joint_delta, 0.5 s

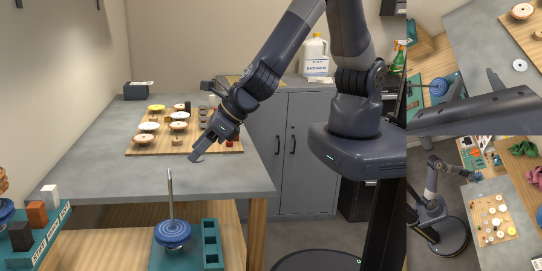R joints -27 39 98 -67 28 -80, 568 149 989, 62 -18 -76, -28 -96 0, 57. Torso joints 566. Base. Camera 653 862 1302, -14 -92 -36, -99 15 -2

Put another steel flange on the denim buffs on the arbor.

R504518472570626588500 B500500500
